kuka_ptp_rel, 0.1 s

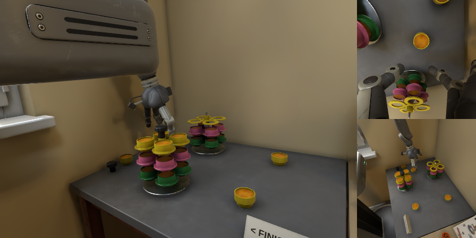R joints -29 48 7 113 -61 24 16, 515 242 113, 21 -11 -97, 46 89 0, 57, tips 0 -41 176, 30 124 157, 0 39 178, -30 124 157. Torso joints 923. Camera -59 -277 324, 76 61 -22, 61 -79 -8

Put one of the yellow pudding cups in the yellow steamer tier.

PTP_REL {A1 -2.64, A2 1.55, A3 -1.10, A4 -0.43, A5 -0.27, A6 -0.59, A7 3.38}
GRIP(57.5)
